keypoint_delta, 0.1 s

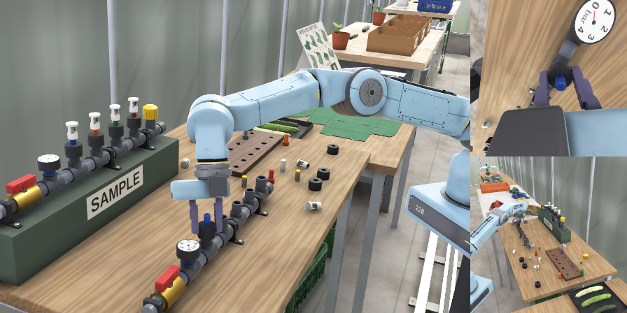R -13 486 858, 9 94 -33, -97 0 -25, 32. Base. Camera 571, 2 37 93, 100 -5 0

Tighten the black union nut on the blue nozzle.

R512501495473500483481500514 B500500500
